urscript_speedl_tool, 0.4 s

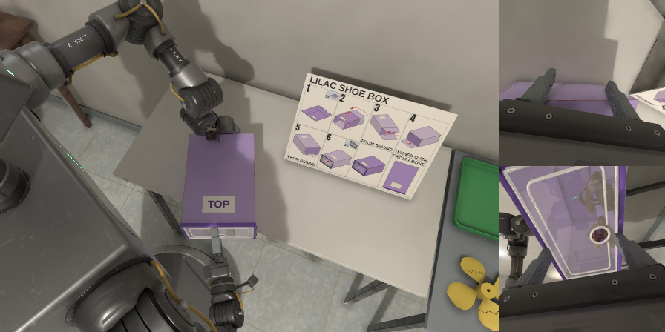R -105 978 285, -17 0 99, 0 100 0, 101. L -90 936 616, 26 90 36, 97 -23 -10, 80. Base. Camera 1798, -1 88 47, 100 1 0

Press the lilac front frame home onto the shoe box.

speedl(in_tool([0.006, 0.001, 0.028, 0.00, 0.00, 0.00]), a=5) # right
rq_move(21) # right
speedl(in_tool([-0.026, 0.003, -0.009, 0.00, 0.00, 0.00]), a=5) # left
rq_move(70) # left
set_base([0.000, 0.000, 0.000])
